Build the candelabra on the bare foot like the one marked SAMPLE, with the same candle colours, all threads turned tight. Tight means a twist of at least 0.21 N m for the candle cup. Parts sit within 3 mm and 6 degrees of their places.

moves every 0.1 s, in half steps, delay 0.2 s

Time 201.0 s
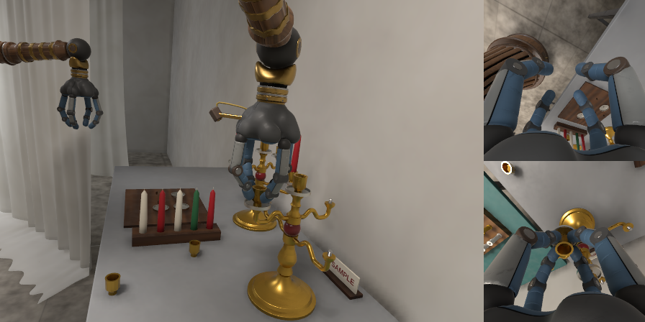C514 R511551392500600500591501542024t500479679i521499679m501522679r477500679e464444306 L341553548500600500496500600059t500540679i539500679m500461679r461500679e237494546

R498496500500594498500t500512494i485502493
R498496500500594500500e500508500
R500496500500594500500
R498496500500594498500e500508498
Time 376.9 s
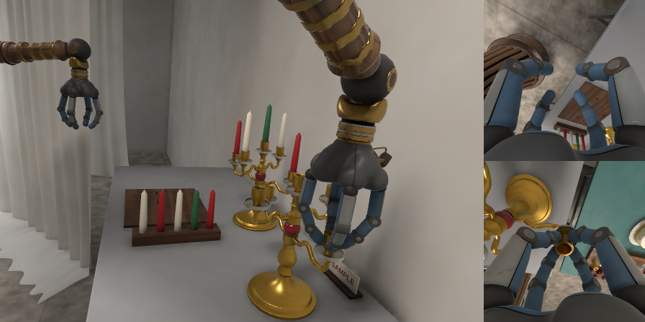C514 R545562370498600500471499404024t500479679i522500678m500522679r478500679e469450313 L341553548500600500496500600059t500540679i539500679m500461679r461500679e237493546

hold
hold
R498496498500496502500t500506497i491501496m500491496r510500496
R498496498500490502500t500501499i498500499m500498499r502500499
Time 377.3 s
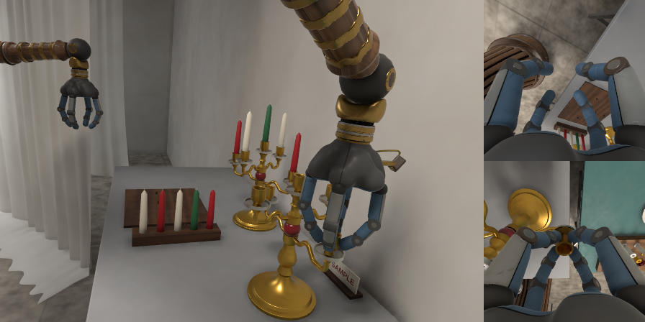C514 R545562370499600500454500411024t500479679i522500678m500522679r478500679e469449312 L341553547500600500496500600059t500540679i539500679m500461679r461500679e237493546

R496496499500482500500t500499500i501500500m500501500r499500500
R496498499500468498500t500499500i502500500m500502500
R496498499500442500500t500499500i502500500m501502500r498501500e503504505
R496498501500418500500t500498500i503500500m501503500
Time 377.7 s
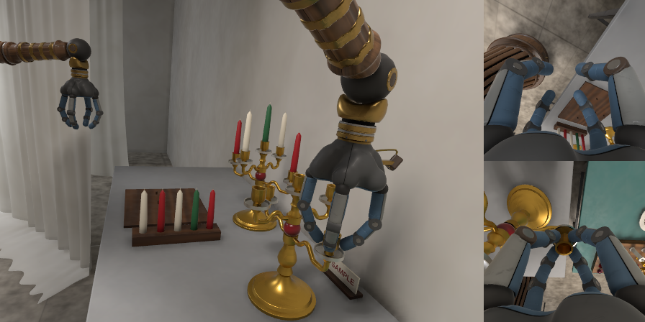C514 R545562370499600500463500407028t500477680i523500679m499523679r476499680e469450312 L341553547500600500496500600059t500540679i539500679m500461679r461500679e237493546

R498498500502406500500t500494499i506500500m500505500r494500499e503502505
R498498498502404500500m500504500r495500499
R498496500500406500500t500497499i503500500
R496498501500408500500r499500500e503508505
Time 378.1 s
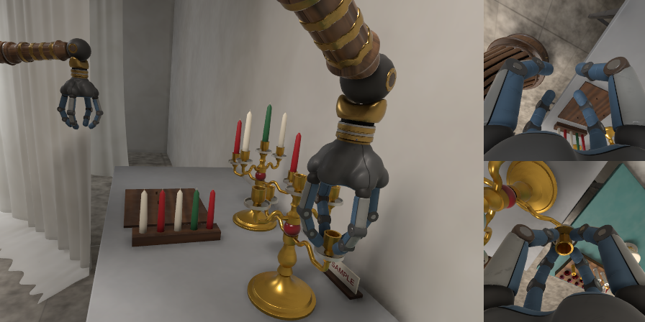C514 R545562369499600500526500403036t500472679i528500679m500527679r473500679e469450312 L341553547500600500496500600059t500540679i539500679m500461679r461500679e237493546

R496498501502410502500
R498498500502410502500e503508505
R498498498502410500500
R498496498502410500500e500502502
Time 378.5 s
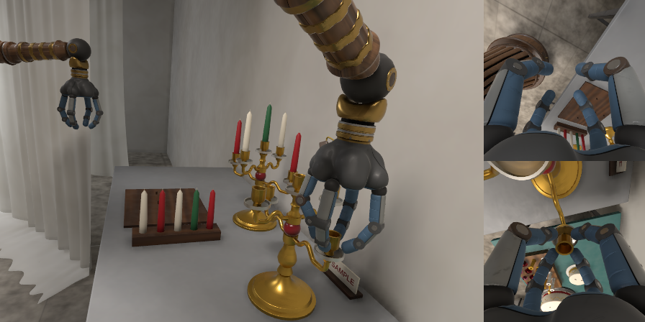C514 R545562370498600500582502444039t500470678i529500679m500529679r471500679e468452312 L341553547500600500496500600059t500540679i539500679m500461679r461500679e237493546

R496496499500410500500
R498496500500410500500
R498498500502410500500e500506502
R498498500502410500500
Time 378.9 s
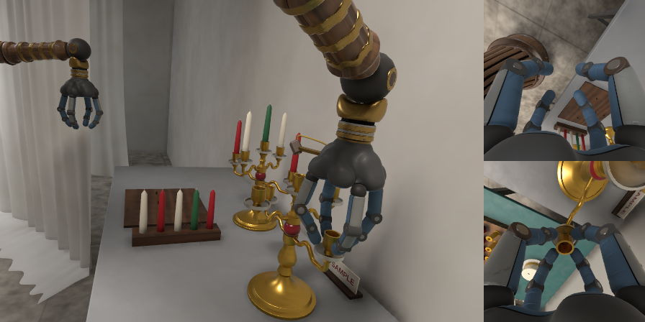C514 R545562369498600500599502510039t500470678i529500679m500529679r471500679e468452311 L341553547500600500496500600059t500540679i539500679m500461679r461500679e237493546

R496498501500410500500e501504504
R496498501500410500500
R498496500502410500500e503500505
R498498500502410500500
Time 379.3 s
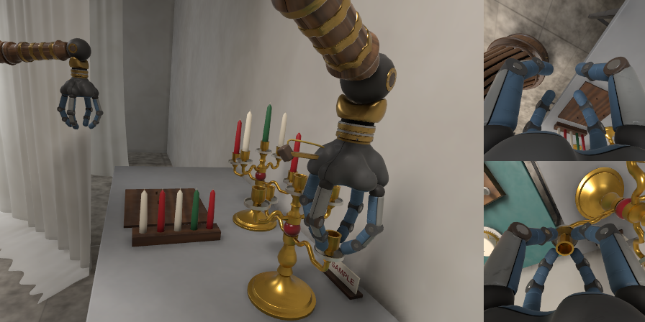C514 R545562370498600500569501572039t500470678i529500679m500529679r471500679e468454311 L341553547500600500496500600059t500540679i539500679m500461679r461500679e237493546

R498496500502410500500
R496498499500410500500e506504507
R496498499500410500500
R496496501502410500500e506504507
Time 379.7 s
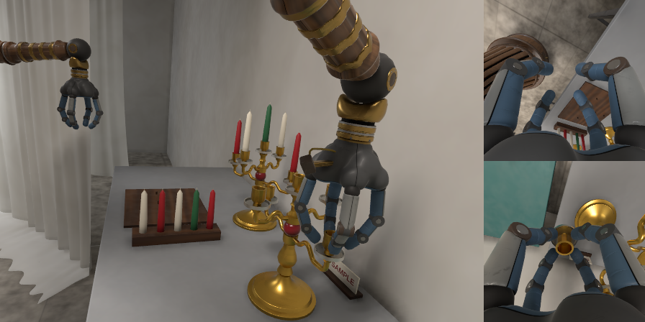C514 R545562370498600500507500600039t500470678i529500679m500529679r471500679e467455311 L341553547500600500496500600059t500540679i539500679m500461679r461500679e237493546

R498496500502410500500
R498498500502416500500e503504505
R496500499500448500500
hold
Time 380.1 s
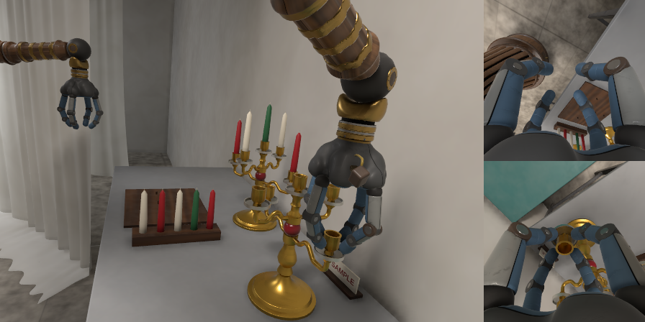C514 R545562370498600500441499581039t500470678i529500679m500529679r471500679e468455311 L341553547500600500496500600059t500540679i539500679m500461679r461500679e237493546

hold
hold
R498498500500502500500t500504500i495500500m500494500r505500500
R498498500500504500500
R498498500500508500500t500504501i495500500m500494500r505500500
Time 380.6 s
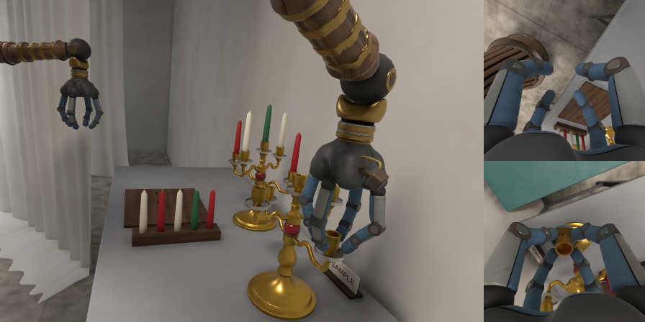C514 R545562370498600500430499571039t500470678i529500679m500529679r471500679e468455311 L341553547500600500496500600059t500540679i539500679m500461679r461500679e237493546

R498496500500518500500t500504501i495500500m500494500r505500500
R498496500500548498500t500505500i495500500m500499499r505500500e503498503
R498498498500578498500t500506500i495500500r506500500
R496498499500590500500t500503498i496500498m500494497r504500498e500500502
